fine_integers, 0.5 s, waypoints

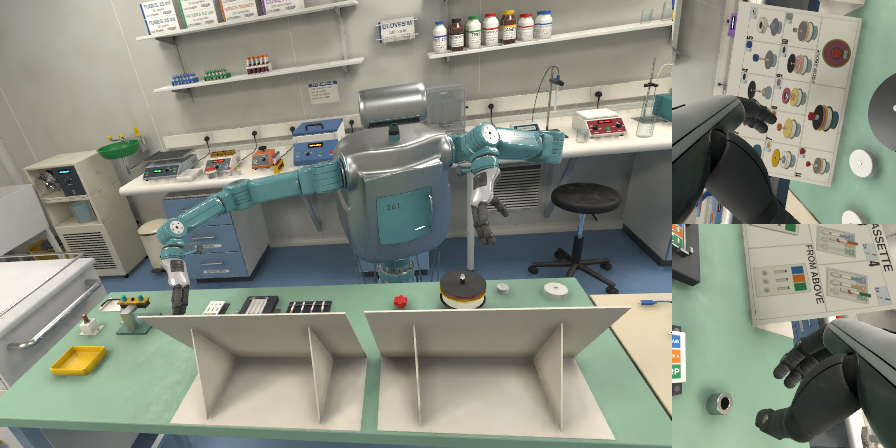R 330 -756 89, 22 -36 -90, 94 32 10, 36, tips 15 21 124, 21 72 125, 4 72 125. L 580 62 243, 35 31 -88, -66 75 0, 96, tips 16 26 115, 22 -120 115, 4 -120 117. Base. Camera 1305 -445 715, -88 15 -44, 24 96 -14
33039,-75598,8905,16048,21998,-2328,3584,1519,2143,12426,2127,7214,12510,426,7239,12528,57959,6211,24270,-9383,25041,2343,9600,1552,2638,11517,2161,-11976,11547,416,-12025,11682,0,0,0

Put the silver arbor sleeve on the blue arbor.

32808,-75810,1633,16149,21909,-2397,3619,1528,2150,12436,2124,7221,12508,379,7233,12525,57956,6239,24267,-9388,25038,2341,9600,1558,2641,11517,2155,-11994,11538,422,-11979,11671,12,13,0
